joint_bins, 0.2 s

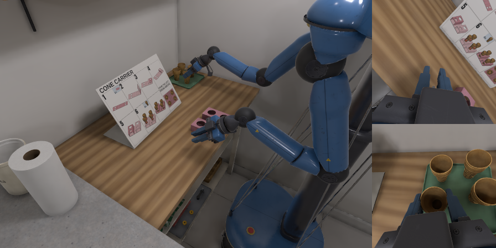R joints 7 27 79 15 -62 -20, 747 -249 935, 70 14 -70, 20 -98 0, 50. L joints -2 -30 141 -18 -61 47, 410 261 960, 76 23 -60, 52 -78 35, 20. Torso joints 682. Base. Camera 102 868 1591, 39 -67 -64, -86 -50 0

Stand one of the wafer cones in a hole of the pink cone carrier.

126 127 144 125 114 134 131 128 128 128 128 128 128 54 128 128 128 128
